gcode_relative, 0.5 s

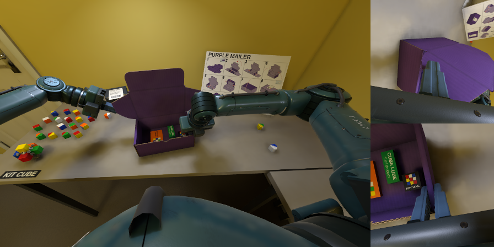R 442 -123 70, 43 -1 -90, 0 -100 2, 9. L 558 147 134, 2 -81 -58, -1 -58 81, 0. Base. Head -13 43. Camera 110 -18 445, 71 -16 -69, -22 -98 0

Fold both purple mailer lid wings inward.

T1 G91 G1 X0.5 Y0.1 Z-4.0 A0.0 B0.0 C0.0 S0.0
T2 G91 G1 X-28.2 Y-56.1 Z6.0 A-1.4 B-10.9 C16.0 S0.0
